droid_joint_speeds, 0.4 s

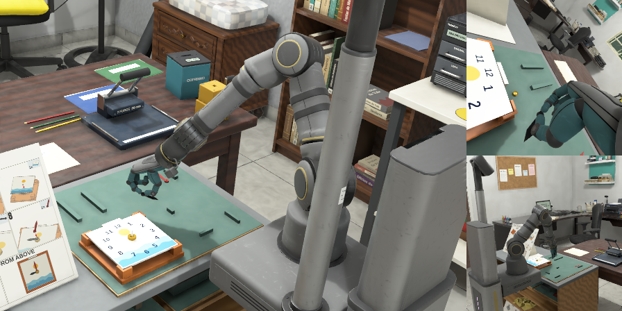R joints 27 36 40 120 65 -7 -93, 489 119 73, 0 0 -100, 89 45 0, 2, tips 15 28 90, 16 48 92, 5 37 55. Torso joints 532. Base. Camera -593 960 974, 60 -63 -49, -68 -73 10

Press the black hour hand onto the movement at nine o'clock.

[-0.32, 0.12, 0.31, 0.08, 0.47, -1.22, 0.94, 0.99, 0.000, 0.000, 0.000, -0.001, -0.002, -0.002, 0.000, 0.000, 0.000, 0.000, 0.000, 0.000, 0.000]
